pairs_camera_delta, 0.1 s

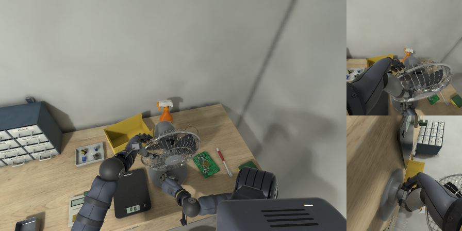R -9 319 989, 12 -24 96, -99 -15 8, 24, tips 16 28 124, 21 66 125, 4 67 125, -12 61 122, -28 63 109. L -83 127 782, 66 25 71, 37 71 -60, 76, tips 15 -3 126, 21 -94 126, 4 -95 125, -13 -96 121, -28 -91 108. Camera 1006, 4 -66 -75

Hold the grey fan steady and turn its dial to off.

R: position x=+0 y=+0 z=+0 rotation rx=+0.4 ry=-7.3 rz=-8.4 grip=-15 thumb thumb_x=+2 thumb_y=+34 thumb_z=-14 index index_x=-1 index_y=-20 index_z=-7 middle middle_x=+0 middle_y=-11 middle_z=-4 ring ring_x=+0 ring_y=-1 ring_z=+0 little little_x=+0 little_y=+0 little_z=+0 | L: position x=+0 y=+0 z=-1 rotation rx=+0.0 ry=+0.0 rz=-0.1 grip=-15 thumb thumb_x=+0 thumb_y=-9 thumb_z=+1 index index_x=+0 index_y=+2 index_z=+0 middle middle_x=+0 middle_y=+7 middle_z=+0 ring ring_x=+0 ring_y=+2 ring_z=+1
